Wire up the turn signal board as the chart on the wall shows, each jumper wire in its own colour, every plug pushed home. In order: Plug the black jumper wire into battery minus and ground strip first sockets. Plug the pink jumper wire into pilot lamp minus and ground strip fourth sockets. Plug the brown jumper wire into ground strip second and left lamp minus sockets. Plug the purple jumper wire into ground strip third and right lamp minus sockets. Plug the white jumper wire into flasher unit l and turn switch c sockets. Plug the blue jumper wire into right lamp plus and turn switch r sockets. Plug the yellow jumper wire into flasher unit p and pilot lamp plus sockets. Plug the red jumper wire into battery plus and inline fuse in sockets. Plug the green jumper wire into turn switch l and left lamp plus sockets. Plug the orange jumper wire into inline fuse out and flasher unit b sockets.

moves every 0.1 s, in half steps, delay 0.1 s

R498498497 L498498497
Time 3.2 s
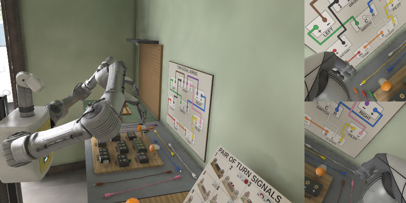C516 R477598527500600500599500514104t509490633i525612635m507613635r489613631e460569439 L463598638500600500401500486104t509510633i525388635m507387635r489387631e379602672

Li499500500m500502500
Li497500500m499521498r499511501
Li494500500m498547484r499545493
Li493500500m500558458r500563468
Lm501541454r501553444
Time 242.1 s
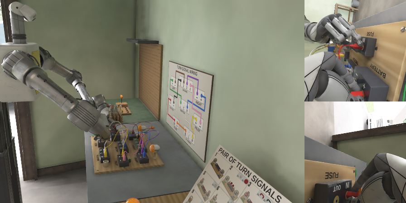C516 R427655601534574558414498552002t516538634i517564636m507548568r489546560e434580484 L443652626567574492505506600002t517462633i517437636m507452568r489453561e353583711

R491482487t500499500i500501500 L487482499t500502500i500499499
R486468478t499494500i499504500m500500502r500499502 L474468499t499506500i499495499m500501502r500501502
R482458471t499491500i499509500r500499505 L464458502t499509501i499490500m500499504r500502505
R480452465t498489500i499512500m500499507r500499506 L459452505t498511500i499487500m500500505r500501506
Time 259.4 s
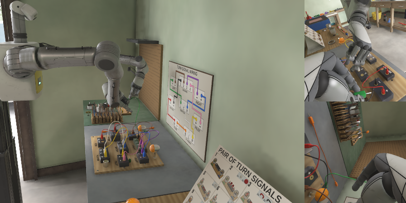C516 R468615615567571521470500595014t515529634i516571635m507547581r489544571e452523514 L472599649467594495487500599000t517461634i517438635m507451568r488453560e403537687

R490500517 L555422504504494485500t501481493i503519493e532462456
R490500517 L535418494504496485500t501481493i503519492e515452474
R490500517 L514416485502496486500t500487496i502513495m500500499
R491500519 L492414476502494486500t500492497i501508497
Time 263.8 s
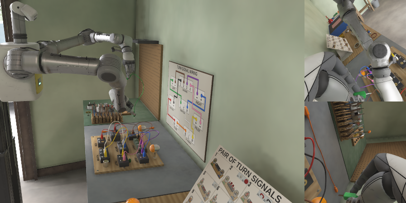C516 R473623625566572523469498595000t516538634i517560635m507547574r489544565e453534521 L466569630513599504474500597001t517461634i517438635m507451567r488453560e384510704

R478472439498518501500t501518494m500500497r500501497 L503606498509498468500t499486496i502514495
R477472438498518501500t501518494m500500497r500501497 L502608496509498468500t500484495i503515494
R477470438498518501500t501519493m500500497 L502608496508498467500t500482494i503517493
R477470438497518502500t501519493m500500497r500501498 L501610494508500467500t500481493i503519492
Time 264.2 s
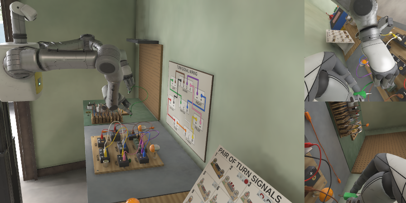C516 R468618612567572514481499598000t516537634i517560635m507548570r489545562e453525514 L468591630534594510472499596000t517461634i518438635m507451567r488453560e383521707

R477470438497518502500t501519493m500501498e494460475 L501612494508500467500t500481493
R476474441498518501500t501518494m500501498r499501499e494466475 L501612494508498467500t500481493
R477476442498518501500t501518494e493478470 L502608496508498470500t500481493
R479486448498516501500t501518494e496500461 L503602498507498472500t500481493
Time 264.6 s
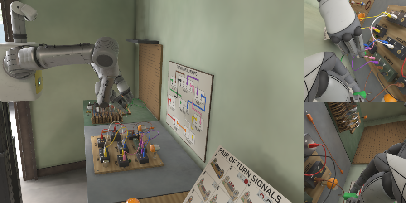C516 R464612600568574504494499600001t516538634i517560635m507549568r489546560e451518508 L470613629553584515472500596000t517461634i517439635m507451567r488453560e380549709

R482500456498512501500t501518493e497522465 L504590499507498475500t500481493
R485518466498510501500t501519493e500532480 L502578499506498481500t500481493
R487536479500506500500t501519493e504540495 L502566499505498486500t500481493
R490550493500504500500t501518494e508544507 L500552500t500483494i503516494
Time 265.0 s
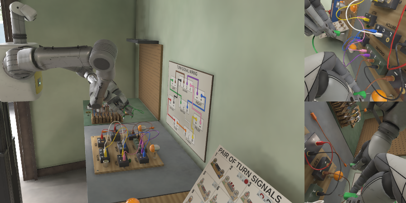C516 R461616592567574499501500600000t516538634i517560635m507549567r488546560e451524502 L471629629563575519471500596000t517461634i517439635m507451567r488453560e375571706

R493562498t501518494e506554515 L498544501t500482493i503518493
R494568502t501518494 L499536498500500497500t499487496i502512496
R494570502t501518493 L499536498t498492497i501508497
R492570503t502519493i504481492e501564514 L499534498t498492498
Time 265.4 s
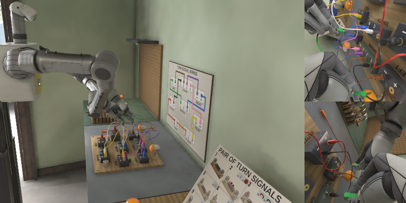C516 R460630593567574498502500600001t516538634i517560635m507549567r488546560e452536505 L471638629564574519471500596000t517461634i517438635m507451567r488453560e373579703

R494568502t502519493e498562514 L497536500t499492497
R494562502t502519493e497554512 L497530500t499491497
R494552502t502518494e496546508 L497526500t499491497
R494540502t501518494i497482492e496536508 L499520498t499491497
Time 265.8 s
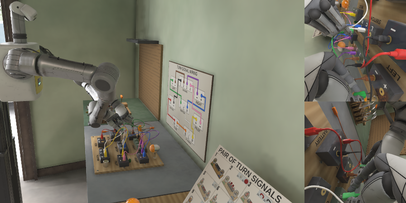C516 R459643593567574498502500600000t517538633i524559635m507549567r488546560e451547508 L471645629564574520471500596001t517462634i517438635m507451567r488453560e371584701

R496526501t502518494e496526505 L499514498
R497514500t502518494e498514504 L498506497
R497506500t502519493
R499500498t502519493 L497498500
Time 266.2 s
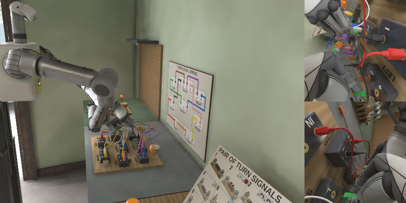C516 R459647594567574498502500600001t516537634i517560635m507549567r488546560e451551509 L471647629564574520471500596001t517462634i517438635m507451567r488453560e371585700

Rt502519493
Rt502519493
Rt501518494
R499502498503500500500t502517495i503484494 L497502500t501492498i501507498m500500501
R500508497507500500500t501515495i502485494 L498508501497500500500t501493498i501506498
R499510496507500500500t501515495 L497510500t501493498r501501501
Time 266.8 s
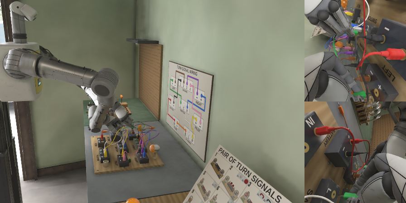C516 R459648594567574499502499600001t516538634i518560635m507549567r488546560e450553507 L471648630564574519471500596001t517462634i517438635m507451568r488453560e370586700

R498510497507500500500t501514496i502486495 L497508500t501494498m500501501
R499510498t501514496 L497508500m500501502r500501502
R499510498t501513496 L497510500i501506499
R497506500t501514496 L497508500
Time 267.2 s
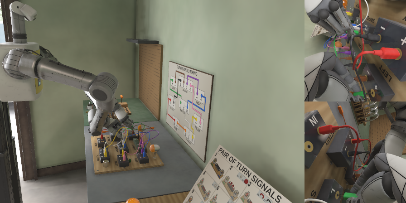C516 R459650593567574502502495600001t516537634i517560635m507549567r488546560e449556505 L471650630564574519471501596001t517462634i517438635m507452569r489454562e369588699

Rt501514496 Lm500500501
R497500500t501514496 L496500498i501506498
R496502501t501514495 L493502498r500500501
R494502499t501514495 L493502498
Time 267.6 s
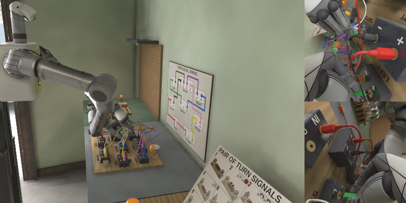C516 R459651593567574502502495600001t516537634i517560635m507549567r488546560e449557506 L470651629564574519471501596000t517462634i517438636m507452570r489454562e369589699

R494504499t501514496 L494504499
Rt501513496
Rt501513496 L497502500t501493499i501507498
Rt501514496 Lt501492498i501508497r500500499
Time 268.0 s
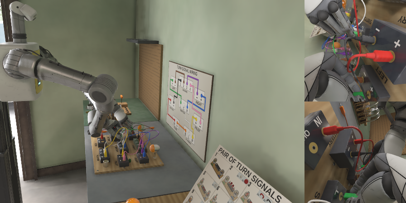C516 R458651593567574502502495600001t516537634i517560635m507549567r488546560e449557506 L470652629564574519471501596000t517462634i517438636m507452570r489454563e368589699

Rt501514496 Lt501491498i501509497m500500499r500500498
Rt501514495 Lt501488497i502512496m500499498
R499500498t502524491i504477490m500500502r500500501 L497502500t502479493i504520492m500500499
R499502498t504533485i507468483m500500501 L497504500t504469486i506530485
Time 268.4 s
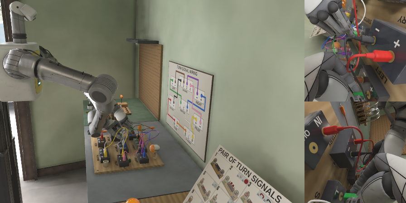C516 R458652593567574502502495600001t516537634i517560635m507549567r488546560e449557506 L470652629564574519471501596000t517461634i518438635m507452569r489454561e368589699

R499506498t504533485 L497506500t504467484i505533483
R499510498t504533485 L498508501t504468485m500500499r500499499
R502512499t504533485r500500499 L500512500t504468485m500499499
R502514499t504533485i507468483 L500514500t504468485
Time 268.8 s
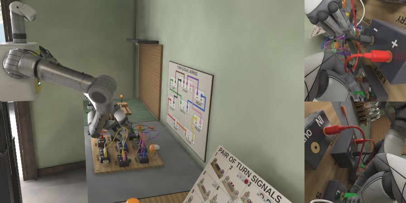C516 R458653593567574502502495600000t517538634i517560635m507549568r488546561e449559506 L470653629564574519471501596000t517459634i518438635m507452569r489454561e368590698

R502516499t504533485m500500499e499508506 L501518502t504468485
R502520499t504533485e499510508 L503520500t504468484
R503518498t504533485 L503520500t504468484m500500499
R503520498t504533485 L503520500t504468484
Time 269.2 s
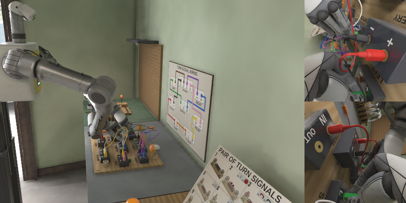C516 R458654593568574503502495600000t517538634i517559635m507549568r488546560e449559506 L470654630565574519471502596000t517460634i518438635m507451568r489453560e368591698

R503520498t504533485i507468483 L503520500t504468485
Rt504533485 Lt504467485
Rt504533485 L504520502t504467485
Rt504533485 Lt504467485
Rt504533485 Lt504467485
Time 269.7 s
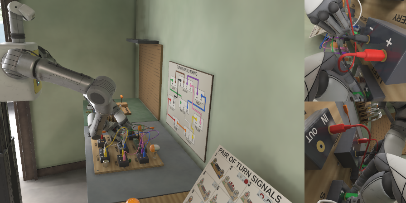C516 R459655593568574503502495600000t517538634i517559635m507549567r488546560e449560507 L470655629565574518471502596000t517460634i518439635m507451567r489453560e368592697

R503510498t503527488i505474487m500500502r500500501 L503512500t503473488i505526487m500501502r500501501
R503504498t500509496i501493496m500500504r501499505 L503504500t500492496i501507496m499501505r500502505
R503502498t498491500i499512500m500500507r501497508 L503502500t498510500i499489500m499500507r501504508
R500502497t498487500i499517500m500499509r500499506 Lt498515501i499485501m500501507r501502508
R495494496t498485501i499518501m500499507r500499506 L494494499t497516501i499483501m500500504r500501506
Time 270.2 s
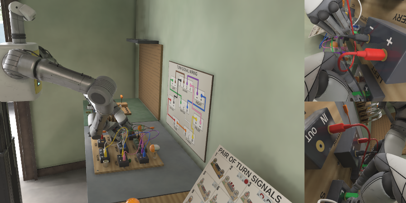C516 R459655593567574502502495600006t516535633i517565634m507548573r489544566e449560506 L470655630564574519471501596005t516464633i517434634m507452573r489457567e368591698

R483482497t498491501i499509501m500499504 L484480495t498514500i499491500m500500502
R473468497t500498500i500502500m500500502r500499503 L473466490t498510500i499492501m500500502
R463458497i500499500m500500502e507474502 L466456488t500501500i499495501m500500502
R460452497t500501500e508470507 L463452487t501496500i500501500m500500502
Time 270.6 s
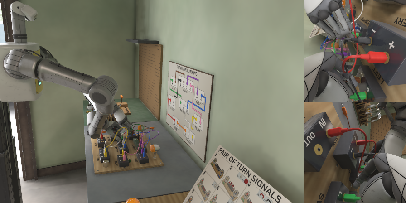C516 R456651593567574502502495600022t514524634i516578635m507547579r489543571e449557506 L467651629564574519471501596027t514480634i516421636m507453577r489457571e366589701

R462452498i500499500 L463452487m500500502
R467460499 L468460491
R474470499 L475470493m500500502
R483482497 L485482493i500501500
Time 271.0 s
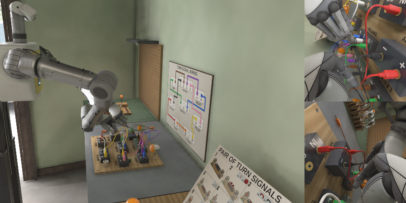C516 R448642593567574502502495600021t514525634i517577635m507547580r489543571e450552506 L460642627564574519471501596022t514476634i516422635m507453579r489457571e364585704

hold
hold
hold
L497498500
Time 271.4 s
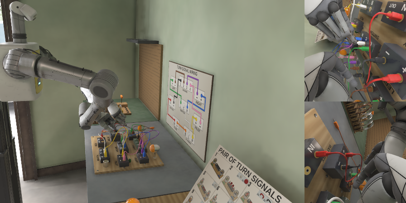C516 R447640593567574502502495600021t514525634i517577635m507547580r489543571e450552506 L459641626564574519471501596021t514476634i516423635m507453580r489457571e364585705

hold
R497498500
R494492499500498500500
R490484500500496500500 L497496500498500501500
R489476498500492500500 L498488501499500506500
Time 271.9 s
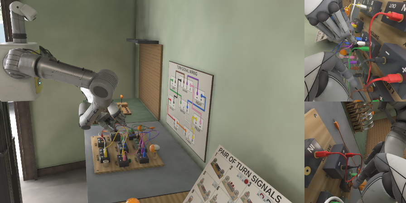C516 R447640593567574503501495600021t514525634i517577635m507547580r489543571e450551505 L459641627564575519471501596021t514476634i516423635m507453580r489457571e364585705

R487468499499486498500e500480480 L497480502497500510500
R490460500499480498500e499472468 L494470505496500515500
R491454502500474500500e499460461 L493462508494500522500
R500450503500468500500e498444464 L493454508493502525500
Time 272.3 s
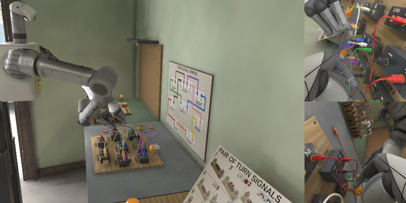C516 R445633593567574510490496599021t514525634i517577635m507547580r489543571e450545500 L458636627558580517471501596021t514476634i516423635m507453580r489457571e368574708

R504450505499464498500e497438462 L494452509493502528500
R506452505499462498500e494444465 L493452510491500529500
R508454507500462500500e491454464 L489456513490500530500e524432505
R509462513500462500500e491470467 L486464515491502529500e534396500
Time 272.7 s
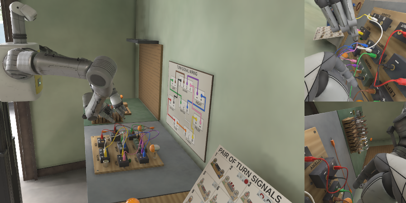C516 R445623595563573526465497594021t514525634i517577635m507547580r489543571e449533493 L456627629541590511471501596021t514476634i516423635m507453580r489457571e374556712

R514470519499462498500 L481478519491502529500
R519478526499462498500 L483488525493500528500
R522488531500462500500 L477504527492500530500
R524492537502462499500 L475510531492500530500
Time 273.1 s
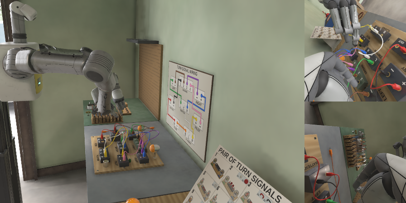C516 R448617601554573542441498581021t514525634i517577635m507547580r489543571e448535488 L452625633523597505472501596021t514476634i516423635m507453580r489457571e380536711

R527496537500462497500 L472516530493500528500
R526498538500462497500 L471520528493500528500
R524498539500462500500 L470520530493500528500
R525498541500464500500 L470520530492500530500
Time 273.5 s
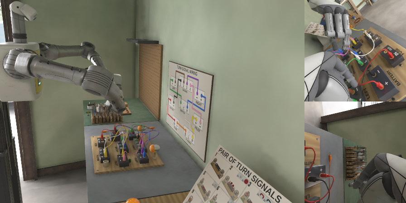C516 R454617609542572555421499562021t514525634i517577635m507547580r489543571e447550489 L447628640504600500472501596021t514476634i516423635m507453580r489457571e380534711

R524496542502464499500 L471522528492500530500
R521494539502466499500 L475526526492502530500
R519494533500468497500 L478532524492502530500t500499500i500502500
R518490529500470497500 L481540521491500532500t501496500i500505500e519550481
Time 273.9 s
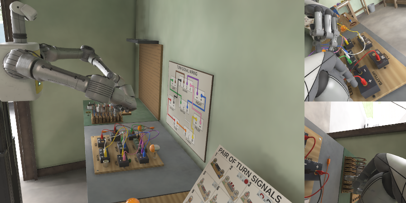C516 R459616618527572565408499539021t514525634i517577635m507547580r489543571e448556500 L440633646483598494472501596021t514476634i516423635m507453580r489457571e380542711

R515488524502474499500 L483546517490500534500e529554472
R513486521502478499500 L485554516490500534500t501496500i500505500e537564463
R511488519499480498500 L488558514492502536500t501497500i500504500
R510486517499482498500 L489560513492502536500t501497500
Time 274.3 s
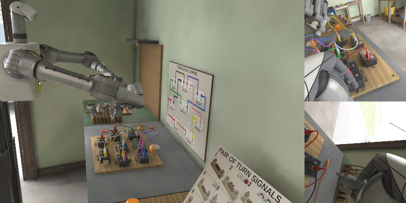C516 R462614623515571569402499522021t514525634i517577635m507547580r489543571e450557510 L436644650460591487472501596014t515471634i517428635m507453580r489457571e385554705

R511486515500484500500 L491556512492500533500t500500501i500501500
R507488510500486500500 L492548509493500528500t500496499i500506498m500500499
R504490509502488499500 L492538506495500521500t500499500i500501500m499500500
R502492506500492497500 L492526503497500517500t500497499i500502499
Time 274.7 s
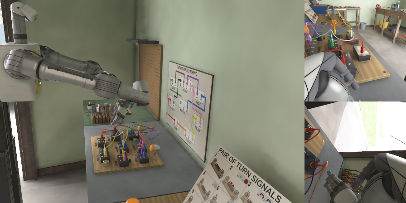C516 R464612626507571570400500510021t514525634i517577635m507547580r489543571e450556517 L434654652440578482472501596009t515468634i517433635m507453580r489457571e391567694

R500496503499496498500 L494516502498500511500t500491498i501507498m500500498r500499498
Lt500500501i500498501m501500500r500500501
R499498498500500500500 Lt500497500i500502500r501500500
Lt499505501i499495501m500500501r500500501
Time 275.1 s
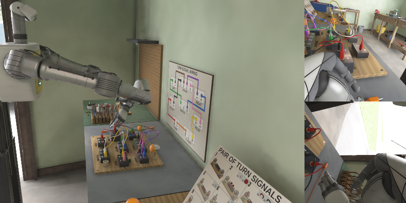C516 R464611627505571570400500507021t514525634i517577635m507547580r489543571e451555518 L434657652435574481472501596005t516465634i517434635m507453579r489457571e392571690

L497498500
hold
Li500498501
hold
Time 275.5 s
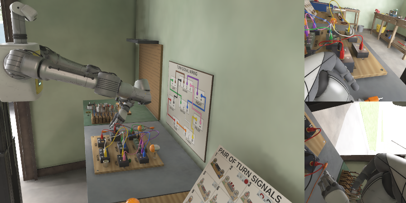C516 R464611627505571570400500507021t514525634i517577635m507547580r489543571e451555518 L434658653435574481472501596010t516468634i517431636m507453580r489456571e392571690

R498498497
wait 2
L489502495
L478508491500502500500e498502497
L463516487e489504505
L458520486e487506509
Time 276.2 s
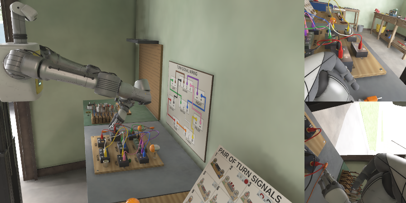C516 R464611627505571570400500507021t514525634i517577635m507547580r489543571e451555518 L431659652435574482473501596010t516468634i517431636m507453580r489456571e391570692

L462524488e485514506
L474522492502500499500t500499501i500503500
L485518493t501496501i500506500
L492510496t501495500i500506500
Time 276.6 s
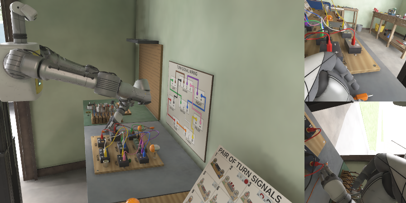C516 R464611627505571570400500507021t514525634i517577635m507547580r489543571e451555518 L424664650435574482473500596009t515468635i517432636m507453580r489456571e388572694

L495504496t501493500i500506500
Lt501494500i501506500
Lt501494500i501507500
Lt500494498i501506498
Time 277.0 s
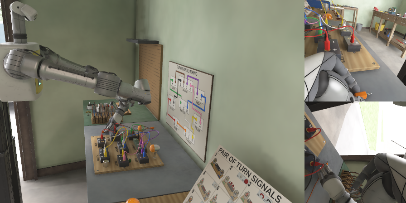C516 R464611627505571570400500507021t514525634i517577635m507547580r489543571e451555518 L424665650435574482473500596002t516463635i517438637m507453580r489456571e388573694

Lt501487495i502513494m500500497r500500497
L498494497t502479492i503520491
L499482498t502478492m500500496r500500497
L506466501t502482493i503517493m500500497r500500497
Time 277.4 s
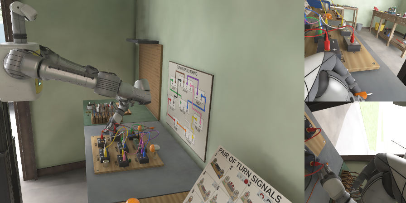C516 R464611627505571570400500507021t514525634i517577635m507547580r489543571e451555518 L424664650435574482473500596000t516462634i517440636m507453577r489456568e387572695

L510452503t501488496i502512496m500500497r500500497
R496498498 L519436506500500497500t501491497i502510497m500500497r500500497e510462510
R497500500t500502500i499499500 L528426507501502494500t501490498m500500497r500499497e516452508
R497502502t501505500i500495500 L541418512503502490500t501490497m500500497r500499497
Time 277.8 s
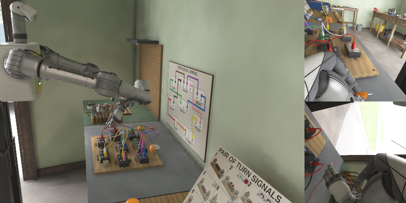C516 R464611627505571570400500507021t514525634i517577635m507547580r489543571e451555518 L427654651436575483473500596000t516462634i517439636m507452573r489456565e388563698

R496502505500498500500 L552418514503502488500t501490497m500500497r500499497
R498502507t500503499 L563416518503502483500
R496502508t501509498i501491498m500500498r500500498 L567416520504504482500t501490497m500500497r500499498e526454488
R496502508t500502500i500498500m499500500r500501500 L571416522506504481500e531452482
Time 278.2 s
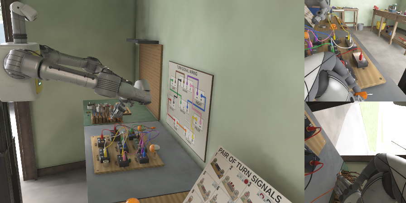C516 R464612629504571570400500506014t515530634i517572635m507547580r489543571e450556521 L440637655444582485475501597000t516462634i518439636m507452570r489455562e391553699

R496502508500498500500t500507499i501492498m500500498r500500499 L573414521505504479500e532458479
R496502508t499496501i499504501m500500501r500500501 L573416521505504479500e529462476
R496502508m500500501 L573416521506504478500e531462472
R496502508 L571416520506506478500t501489497i501511496m500499499r500499500e537466466
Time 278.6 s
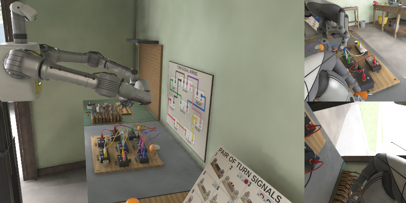C516 R464613631504571570400500505008t516533634i517568635m507547579r489543571e450557523 L456621660456589490478501598000t516462634i518439636m507452568r489454560e396543696

R496502508 L571416520505506479500t501489497e536468458
R496504508502498499500 L570418521505504479500t501489497e540470453
R498502507 L570416521505504479500t501490497i502510497
R495504506 L559418516505504479500t501488496i502512496
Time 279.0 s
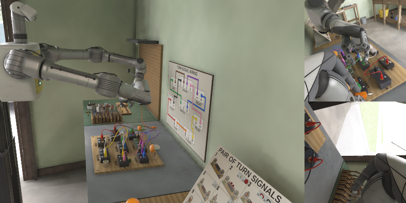C516 R464614633503571571400500504013t515530634i516571635m507547580r489543571e450558526 L472604665470595494481501598001t516462635i517439636m507451568r489453560e402535689

R496502508 L548416512505504479500t502486496i503514495
R496502508 L522414503505504479500t502488496i502512495
R496502508500498500500 L498414494506504481500t501489497i501511496e479448523
R494502509 L471412487504504482500t501489497i501511496e455442548
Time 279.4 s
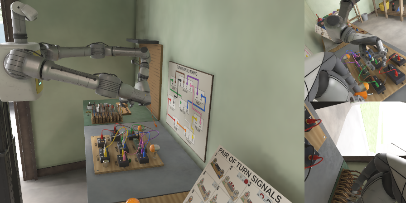C516 R464615635503571571400500504013t515530634i516571635m507547580r489543571e449558528 L481587667484599497485500599001t516462634i518439636m507451567r489453560e401526690

R494502509 L449412478503504483500t501490497i501510496e443442557
R495502506 L434418471500502483500t501489497i502511496e431444561
R495502506500498500500 L429424468500502483500t501487496i502513495e429452555
R496502505 L429434468501504484500t502485495i503515495e432462545
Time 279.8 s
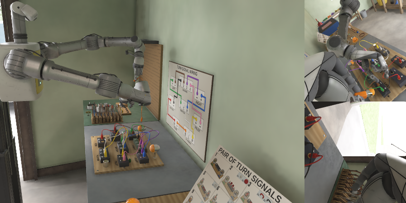C516 R463616637502571571400500503013t515530634i516571635m507547580r489543571e449559531 L472569663497600499487500599001t516462634i517439636m507451567r489453560e385513704

R498502507 L429446468501504484500t502483494i503517494e437468539
R498502507 L431458466499502486500t502481494i503519493
R496502505 L435466469499502486500t502480493i503521491
R497502502 L443472473501504487500t503480493
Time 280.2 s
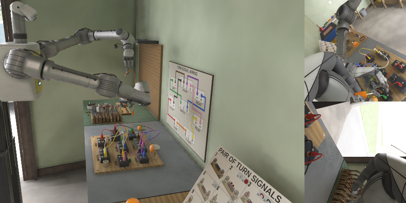C516 R463617639501571571400500502013t515530634i516571635m507547580r489543571e448560533 L458559657509600501489500599000t517462634i517439636m507451567r489453560e371506712

R498500501 L451478477500504490500t503480492
R498500501500498500500 L464486482501502494500t502482494i503518493
L478490487500500497500t502485495i503516494
L488494491499500498500t501491498i501510497r500500499
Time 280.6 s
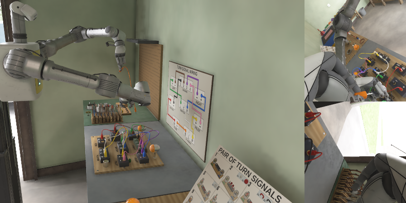C516 R462617640501571571400500501013t515530634i516571635m507547580r489543571e448560535 L450555653516599502491500600000t516462634i517439636m507451567r489453560e364504715

Lt501491497
Lt501490497
Li502510496
hold
